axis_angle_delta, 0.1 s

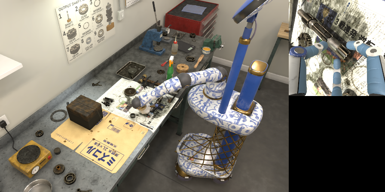R 401 346 34, 2 -64 -77, -3 77 -64, 46, tips 0 -31 147, 27 16 147, -27 16 147. Base. Camera -254 1386 1248, 42 -62 -66, -82 -57 1

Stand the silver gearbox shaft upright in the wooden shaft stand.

position: 0.1 -0.6 -1.1; rotation: 0.70 -0.61 0.36 0.2; gripper: 4.6; thumb: 0.0 0.0 0.0; index: 0.0 0.0 0.0; middle: 0.0 0.0 0.0
base: 0.0 0.0 0.0
